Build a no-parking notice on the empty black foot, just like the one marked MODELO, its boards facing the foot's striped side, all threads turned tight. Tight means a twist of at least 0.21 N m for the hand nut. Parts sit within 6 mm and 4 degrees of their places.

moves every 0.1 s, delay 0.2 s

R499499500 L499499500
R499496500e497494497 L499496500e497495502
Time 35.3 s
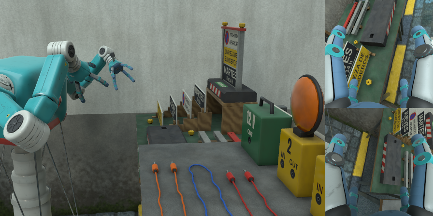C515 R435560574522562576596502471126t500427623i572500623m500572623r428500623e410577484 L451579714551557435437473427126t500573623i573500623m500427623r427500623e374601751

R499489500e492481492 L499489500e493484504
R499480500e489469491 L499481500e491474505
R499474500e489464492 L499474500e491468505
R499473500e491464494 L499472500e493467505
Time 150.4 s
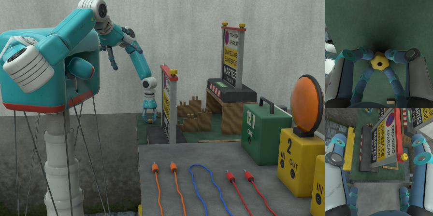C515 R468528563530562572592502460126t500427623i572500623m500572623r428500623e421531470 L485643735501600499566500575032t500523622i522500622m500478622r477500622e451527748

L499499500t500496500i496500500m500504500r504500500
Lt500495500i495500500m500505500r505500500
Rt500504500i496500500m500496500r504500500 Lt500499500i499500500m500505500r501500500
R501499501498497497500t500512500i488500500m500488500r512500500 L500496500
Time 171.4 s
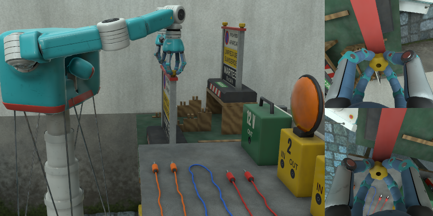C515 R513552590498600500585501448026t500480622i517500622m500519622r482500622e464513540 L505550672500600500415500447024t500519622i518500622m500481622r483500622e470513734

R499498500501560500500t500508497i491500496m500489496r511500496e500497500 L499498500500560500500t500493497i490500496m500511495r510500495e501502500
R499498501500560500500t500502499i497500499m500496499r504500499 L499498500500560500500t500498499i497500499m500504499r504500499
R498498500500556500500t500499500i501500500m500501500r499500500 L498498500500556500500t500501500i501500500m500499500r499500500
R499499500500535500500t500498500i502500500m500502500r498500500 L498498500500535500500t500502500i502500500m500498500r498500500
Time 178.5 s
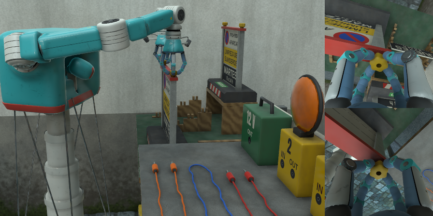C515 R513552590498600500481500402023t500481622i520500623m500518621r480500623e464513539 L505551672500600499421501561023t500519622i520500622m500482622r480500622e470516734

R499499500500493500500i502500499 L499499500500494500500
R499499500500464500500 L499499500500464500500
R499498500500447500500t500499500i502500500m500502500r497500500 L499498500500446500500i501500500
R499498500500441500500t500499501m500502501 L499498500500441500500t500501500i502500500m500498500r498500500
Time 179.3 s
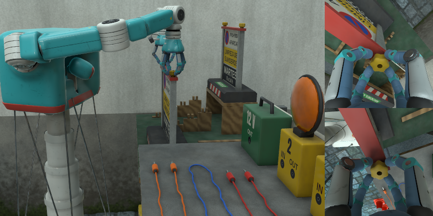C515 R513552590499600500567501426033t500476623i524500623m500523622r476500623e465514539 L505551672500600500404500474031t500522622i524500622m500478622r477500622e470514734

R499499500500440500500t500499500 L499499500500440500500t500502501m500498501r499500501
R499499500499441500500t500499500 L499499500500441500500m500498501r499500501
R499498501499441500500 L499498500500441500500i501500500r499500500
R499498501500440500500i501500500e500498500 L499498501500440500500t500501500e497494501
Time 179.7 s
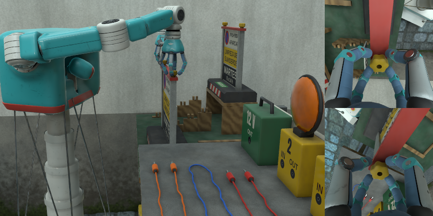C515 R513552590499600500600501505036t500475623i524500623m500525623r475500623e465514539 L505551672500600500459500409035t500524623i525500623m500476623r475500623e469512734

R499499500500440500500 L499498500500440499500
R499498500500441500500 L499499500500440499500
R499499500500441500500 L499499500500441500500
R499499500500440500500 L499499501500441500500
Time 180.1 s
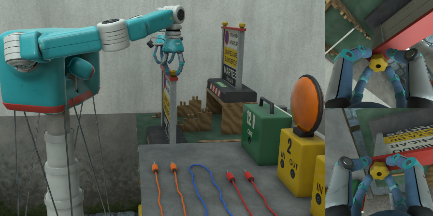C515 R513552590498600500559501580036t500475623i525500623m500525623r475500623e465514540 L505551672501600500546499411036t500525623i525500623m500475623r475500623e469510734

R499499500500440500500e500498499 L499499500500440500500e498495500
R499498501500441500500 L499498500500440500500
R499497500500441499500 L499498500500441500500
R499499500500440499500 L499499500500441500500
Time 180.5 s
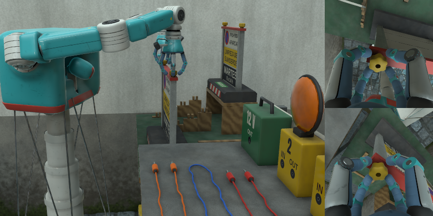C515 R513552590498600500486500599036t500475623i525500623m500525623r475500623e465514539 L505551672501600500595499468037t500525623i525500623m500475623r475500623e468509734

R499499500500440500500 L499499500500441500500
R499499501499441500500 L499498500500441500500e498494500
R499498501500441500500 L499498501500440500500
R499498500500440500500e499497499 L499498500500440500500
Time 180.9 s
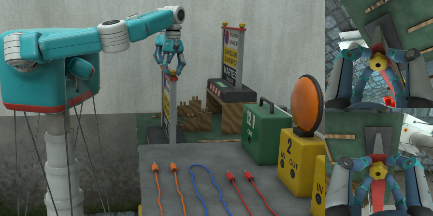C515 R513552590498600500409499542036t500475623i525500623m500525623r475500623e465514540 L505551672500600500579500562037t500525623i525500623m500475623r475500623e468507734

R499499499500440500500t500505500i495500500m500495500r505500500 L499499500500440500500t500496500i495500500m500505500r505500500
R499498500500440499500 L499499500500440500500
R499498501500453500500t500505500i495500500m500495500 L499499500500453500500t500496500i495500500m500505500r505500500
R499499500500477500500t500501499i498500499m500497499 L499499500500477500500m500502500r502500500
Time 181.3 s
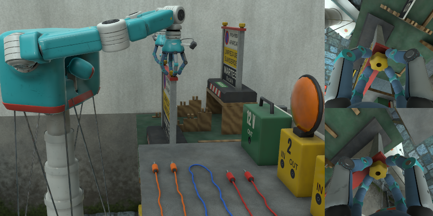C515 R513552590498600500410499457030t500479623i522500623m500522623r478500623e465514539 L505551672500600500502500600031t500522623i523500623m500478623r478500623e467506734

Rt500506498i492500497m500491497r508500497 Lt500497499i495500498m500505498r505500498
Rt500510496i486500494m500486494r514500494 Lt500493497i489500495m500511495r510500495
Rt500511495i484500492m500484492r515500492 Lt500489495i485500493m500516492r515500493
Ri486500493r514500493 Lt500490495i486500493r512500494
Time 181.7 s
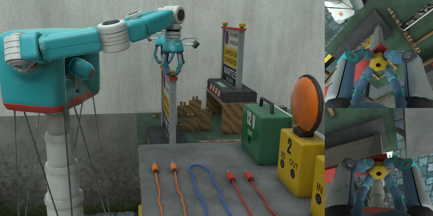C515 R513552590498600500421499439024t500481623i519500622m500518623r482500622e465514540 L505551672500600500481500598027t500521623i520500623m500481623r483500622e467506734

R499498500 Lt500492496i488500494m500512494r508500496
Rt500510495i486500493r514500493 Lt500494498i490500496m500510496r505500498
R499498500500517500500t500513493i481500490m500481489r518500490 L499498500500517500500t500490495i483500492m500516492r512500494
R499498500500541500500t500514493m500480489r519500490 L499498500500541500500t500487493i480500489m500520489r515500491e500499500
R499498500500555500500 L499498501500554499500r515500492
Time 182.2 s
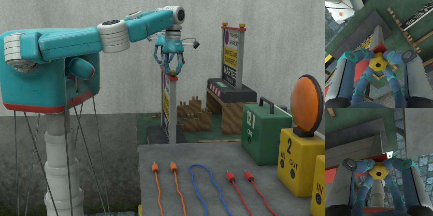C515 R513553590498600500415499447023t500482622i518500622m500518622r482500622e465514540 L505551672500600500491500600025t500520622i519500622m500481622r484500621e467506734

R499497500500558500500e499498499 L498497501500557499500
R498497501500559500500 L498497500500559500500i480500489
R498497500500559500500 L499497500500559500500
R498498500500559500500 L499497500500559500500
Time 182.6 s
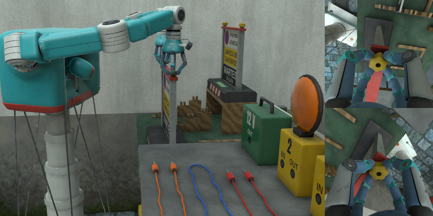C515 R513553590498600500404498528023t500482622i518500622m500518622r482500622e465514539 L505551672500600500568500574024t500519622i519500622m500482622r485500621e467507734

R499497500500560500500e500496501 L498497500500559500500
R499497501500560500500 L498497500500559500500
R499497500500559500500 L499497500500558499500e500501500
R498498500500559500500 L499497500500559499500
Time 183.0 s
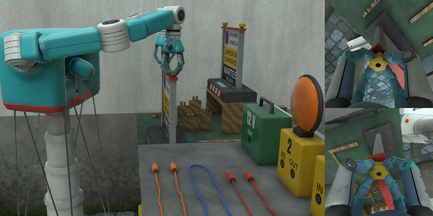C515 R513553590499600500461500592023t500482622i518500622m500518622r482500622e465514539 L505551672500600500600500495024t500519622i519500622m500482622r485500621e468509734

R498497500500559500500 L498497500500559500500
R498497500500559500500 L498498500500559500500
R498497501500559500500 L499498500500558500500m501520489
R498498501500559500500e500496501 L499498500500559500500t500487494i479500489m501521489r515500492
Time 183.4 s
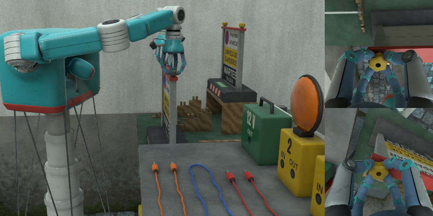C515 R513553590499600500546501589022t500482622i518500622m500518622r482500622e465514539 L505551672500600500560500420024t500519622i519500622m500482622r485500621e468510734

R498498501500559500500 L499497499499559500500t500485492i476500486m501524486r518500490
R498497501501560500500 L499497499499559500500t500483490i473500483m501526483r521500487e500500500
R498497501501560500500 L499498499500559500500t500482490i472500482m501528482r523500486
R498497501500560500500 L499497498500560499500m502528482r523500485
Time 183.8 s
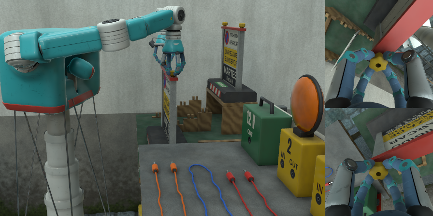C515 R513553590499600500598502522022t500482622i518500622m500518622r482500622e464513539 L505551673500600500479500402024t500519621i519500622m500482622r484500621e469512734

R498497501500560500500t500512494m500482491r519499490 L499497498499560500500m502528482r525500484
R498497501500560500500 L499497499499560500500m502528482r525500484
R499498499500561500500t500508496i483499491r520499490e499498498 L499498499500560500500i474500483m501527483
R499498499500561500500t500508496i485500492m500481490 L499498499500561500500t500484491m501526484
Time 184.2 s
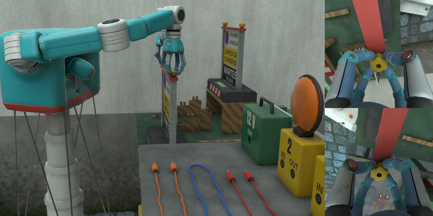C515 R513552591498600500580501440022t500484621i517500622m500520623r481500623e465514540 L505551672500600499412500452021t500517621i518500622m500483622r482500622e469513734

R498498499500561500500t500510495i489500495m499482491r519500491 L499498499500561500500t500482490i474500484m501523486r529500482
R498499500500560500500i494500497m499486493r521500490 L499498501500561499500t500478488i478500486m501516490r527500482
R498499502500559499500t500512494i489500495m499488494r521500489e500498500 L498498503500560499500t500476487i480501487m501516490
R498500503500543500500t500516493i485499493m498491496r518499490 L498498504500543500500t500481489i486501491m500518489r532501481e500500499
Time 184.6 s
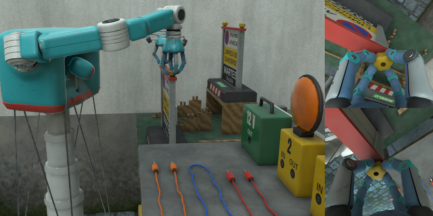C515 R513552589498600500504500400022t500478623i517500622m500513621r482500623e465513539 L505551671500600499407501537019t500520622i511500619m500487620r477500623e471516734

R498500502500520500500t500518492i479499489m498486493r517499491 L499498503501520500500t500484491i488501493m500521487r534501481
Rt500515492i477499488m499485492r511499494 Lt500486492i488501494m499524486r534501481
Rt500513493i477499488m499485492r509499495 Li487501493m498524485r534501480
Rt500512494i478498489m500487493r507498496 L500499502i487501492m498524485r534501480
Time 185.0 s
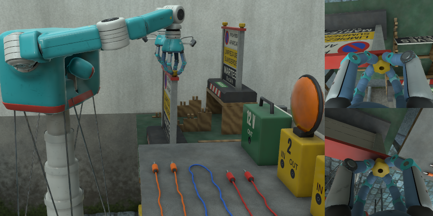C515 R513552591499600500466500406021t500482622i522500623m500516622r488500620e464512539 L504551672501600500427501568020t500517621i512500619m500483622r475500623e471516733

Rt500508496i485499493m500491496r505499498 Lt500489494i490501495m498518490r525501488
Rt500502499i495500499m500497499r502500500 Lt500497499i496500499m499506498r507500498
Rt500499500i501500500m500501500r499500500 Lt500501500i499500500m500499500r498500500
Rt500498500i502500500m500502500r498500500 Lt500502500i501500500m500499500r497500500
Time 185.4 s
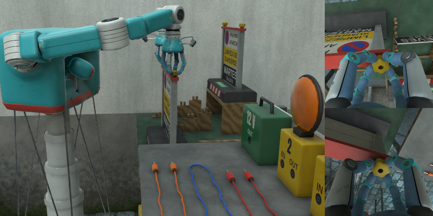C515 R513552590499600500466500406022t500481623i523500623m500516622r487500620e464512539 L504551672501600500428501569022t500517621i514500620m500482622r476500623e471516733

Rt500497500i502500500m500504500r497500500 Lt500503500i501500499m500499500r497500500
Ri502500500r497500500
Rt500498500 Lr499500500
Ri500500499r498500500 Lm500500499r502500500
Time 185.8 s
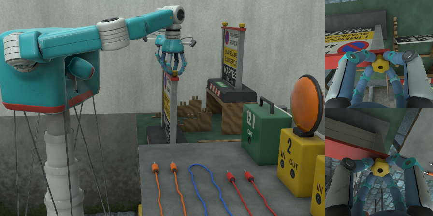C515 R513552590499600500466499406028t500478623i526500624m500519622r485500620e464512539 L505551672501600500428501570027t500520622i516500620m500480622r473500624e471516734

R499498500t500496500i502500500m500506501r493500501 L499498500t500499500r502500500
R499495500t500487500i510500500m500515501r483500502 L499495500
R498490501500497500500i511500500m500515501r483500502 L499491500500499500500t500504500i506500500m500494500r497500499
R496483501500491500500t500491500r487500502 L497485499500494500500t500515501i519500501m500485501r489500499
R493477502500483500500r493500501 L494479498500486500500t500515501i521500502m500485501r489500500
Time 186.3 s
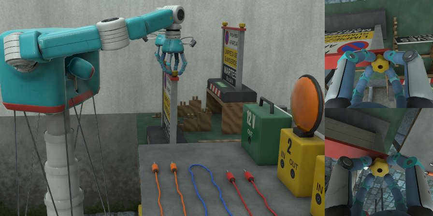C515 R513551590499600500466499406046t500469623i531500624m500528623r474500622e464512539 L505550672501600500428500570027t500520622i517500620m500480622r474500624e471515733

R490472502500472500500r496500501e496483500 L491472496500476500500i514500502m500489501r492500500
R488470502500463500500e495478499 L489469495500469500500e497479496
R487471502500461500500m500501500e494479499 L488471494500466500500t500502500i502500501e497477496
R487476502500465500500r499500500e494481499 L489475495500468500500e496480497
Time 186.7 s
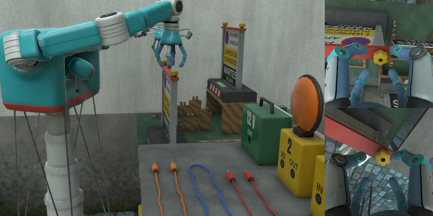C515 R511543591499600500490500400059t500464623i537500623m500536623r465500623e463507540 L503542671500600500416500554055t500535623i535500622m500466623r465500623e471512732

R491483502500474500500e495486499 L492482497500476500500m500499500e495484498
R494489501500483500500 L495488498500485500500e496488499
R497495501500492500500 L497494499499493500500e499497500
hold
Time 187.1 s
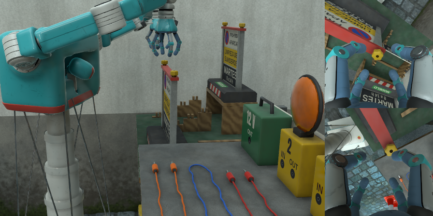C515 R506533591499600500542501409060t500463623i537500623m500537623r463500623e461499539 L498531669500600500400500510059t500536623i537500623m500464623r463500623e469502730

hold
R499499500
hold
hold
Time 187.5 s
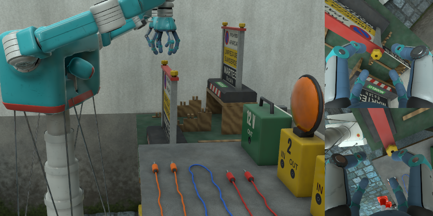C515 R506532592499600500546501411060t500463623i537500623m500537623r463500623e461498539 L498531669500600499400500506060t500536623i537500623m500464623r463500623e469502731

L499499500
hold
R499498500
hold
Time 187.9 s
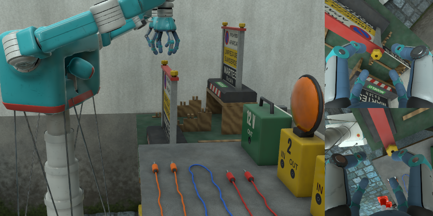C515 R506532592499600500546501411060t500463623i537500623m500537623r463500623e461498539 L498531669500600499400500506060t500536623i537500623m500464623r463500623e469502730

hold
hold
hold
hold
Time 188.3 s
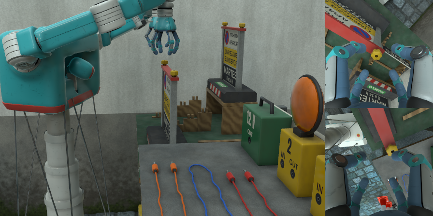C515 R506532592499600500546501411060t500463623i537500623m500537623r463500623e461498539 L498531669500600499400500506060t500536623i537500623m500464623r463500623e469502730

done
